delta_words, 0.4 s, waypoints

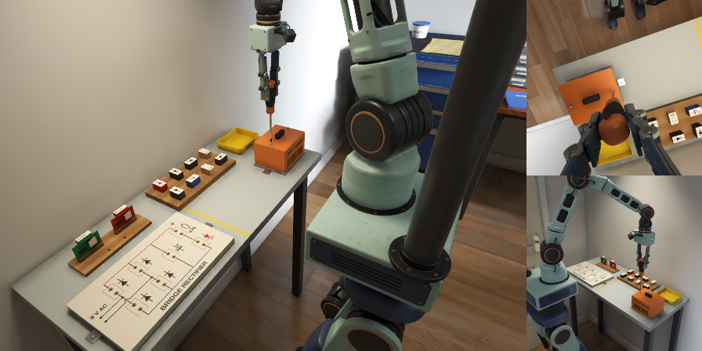R 4 380 943, -1 100 0, -58 -1 -81, 33. Base. Camera 655, -2 59 81, 100 4 0

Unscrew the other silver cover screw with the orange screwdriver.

R down 9 near 1 tipaway 0 close 9 B500500500
